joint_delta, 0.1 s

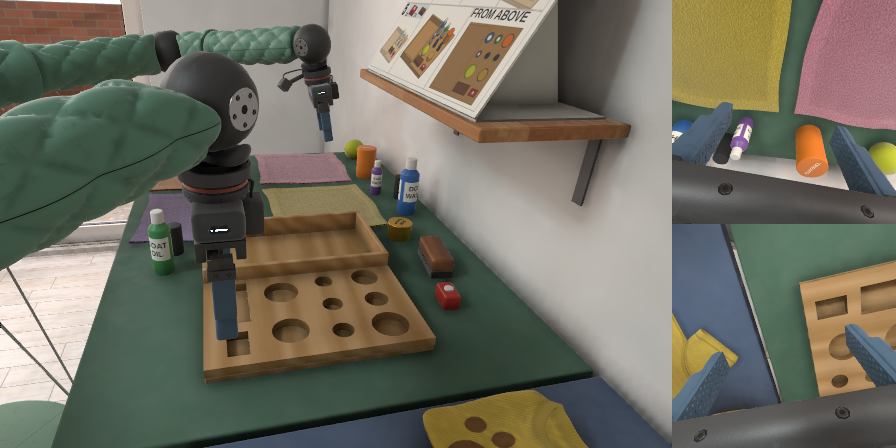R joints 100 80 -88 124 -82 98 -136, 587 -451 160, 0 0 -100, 0 100 0, 110. L joints 94 45 -85 95 85 -89 44, 867 236 153, 18 -1 -98, 10 99 1, 93. Torso joints 522. Base. Camera 587 -893 460, 24 86 -44, 97 -25 4

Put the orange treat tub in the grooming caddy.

R501500500500501501500500 L499496489456466542482496 T499 B500500500
